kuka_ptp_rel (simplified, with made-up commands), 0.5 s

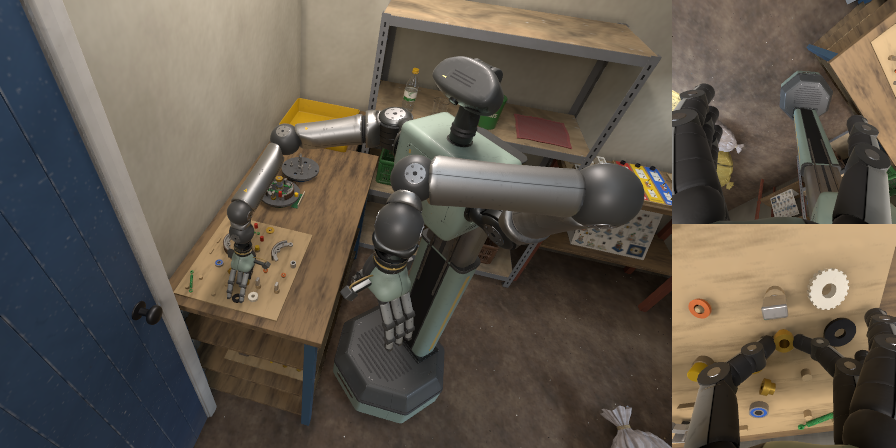R joints 80 34 -109 71 -61 0 86, 601 -263 36, 4 4 -100, 73 68 5, 15, tips 0 -17 144, 23 83 143, 0 16 146, -23 83 143. L joints 155 32 -137 102 -78 49 -128, 493 266 497, 0 0 -100, 0 -100 0, 126, tips 0 76 145, 23 -74 147, 0 -74 147, -23 -74 147. Torso joints 838. Base. Camera 821 558 1135, -41 -59 -70, -86 51 8

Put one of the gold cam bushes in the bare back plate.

R: PTP_REL {A1 4.85, A2 11.84, A3 1.42, A4 15.04, A5 -4.48, A6 -1.99, A7 0.00}
R: GRIP(0.8)
R: SET_index({index_x 0.0, index_y -5.3, index_z 1.8})
R: SET_ring({ring_x 0.0, ring_y -5.3, ring_z 1.8})
L: PTP_REL {A1 0.09, A2 0.07, A3 0.07, A4 0.17, A5 -0.02, A6 -0.02, A7 0.12}
